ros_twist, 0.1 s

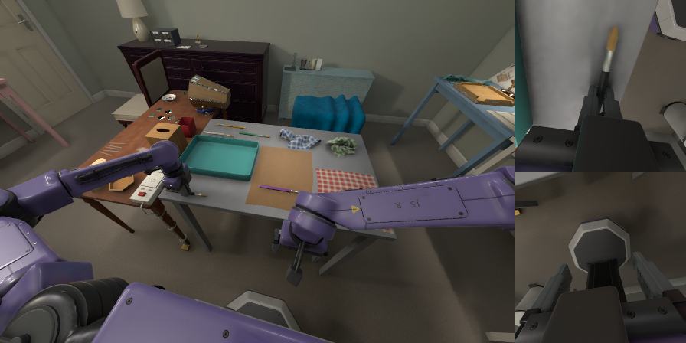R 290 -46 106, 0 0 -100, 0 -100 0, 94. L 448 395 15, 0 0 -100, -100 -6 0, 12. Base. Camera 126 18 591, 64 15 -75, 23 -97 0

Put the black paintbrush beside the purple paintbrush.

right_twist: {linear: {x: 0.000, y: 0.000, z: 0.000}, angular: {x: 0.00, y: 0.00, z: 0.00}}
right_gripper: {position: 0.094}
left_twist: {linear: {x: 0.001, y: -0.009, z: 0.112}, angular: {x: 0.00, y: 0.00, z: 0.00}}
left_gripper: {position: 0.009}
cmd_vel: {linear: {x: 0.000, y: 0.000}, angular: {z: 0.00}}
